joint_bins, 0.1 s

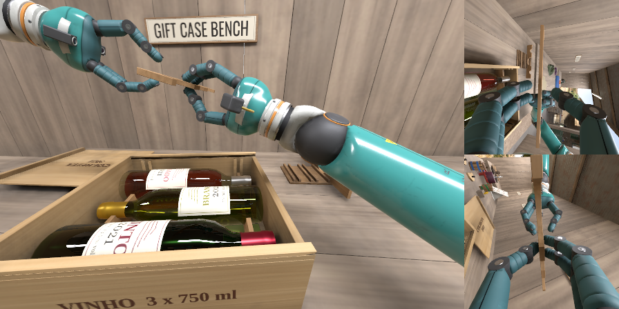R joints 42 19 -32 98 -59 19 110, 504 103 273, 35 88 32, 0 -34 94, 2, tips 0 -10 145, 12 9 147, -12 9 146. L joints 95 87 -92 99 0 38 -96, 530 191 306, 34 -88 -32, 0 -35 94, 29, tips 0 24 146, 12 -23 146, -12 -22 146. Torso joints 481. Base. Head 5 21. Camera 201 7 255, 93 7 -35, 8 -100 0

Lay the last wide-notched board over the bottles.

128 128 128 128 128 128 128 0 128 128 128 128 128 128 128 128 128 124 124 131 127 133 126 125 56 128 126 128 128 129 128 128 129 128 128 128 128 128 128 128
